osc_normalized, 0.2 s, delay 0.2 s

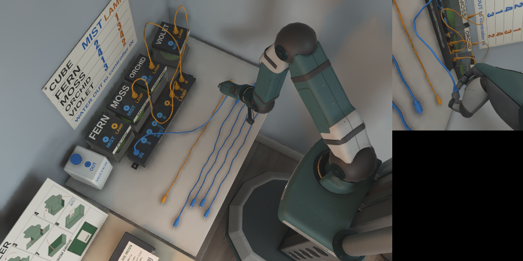R 506 -176 96, 22 -52 -83, 97 23 11, 3, tips 18 32 108, 19 55 109, 7 45 62. Base. Camera 253 469 1361, 19 -31 -93, -83 -56 2

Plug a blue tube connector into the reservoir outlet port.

[0.017, 0.220, 0.183, 0.173, -0.066, -0.025, 1.00, 0.001, 0.015, -0.015, 0.002, -0.016, -0.016, 0.000, 0.000, 0.000, 0.000, 0.000, 0.000]
